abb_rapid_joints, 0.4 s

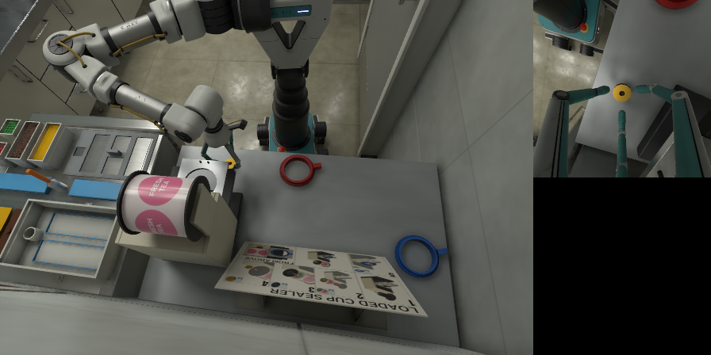R joints 106 68 -110 133 -96 79 -100, 347 -219 46, 0 0 -100, 97 -24 0, 55, tips 0 -34 199, 30 17 199, -30 17 199. Torso joints 247. Base. Camera 801 -5 887, -41 -9 -91, -2 100 -9
MoveAbsJ [106.3,67.6,-109.9,133.5,-96.0,79.3,-100.1], vmax, fine, tool0;
g_MoveTo 55.4;
Set_thumb [0.0,-33.7,199.3];
Set_index [29.7,16.8,199.4];
Set_middle [-30.0,17.0,199.5];
Set_torso [247.1];
Set_base [0.0,0.0,0.0];

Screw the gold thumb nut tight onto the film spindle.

MoveAbsJ [103.7,67.0,-111.0,132.7,-98.9,77.4,-99.8], vmax, fine, tool0;
g_MoveTo 55.6;
Set_index [29.5,16.5,199.5];
Set_middle [-29.4,16.4,199.4];
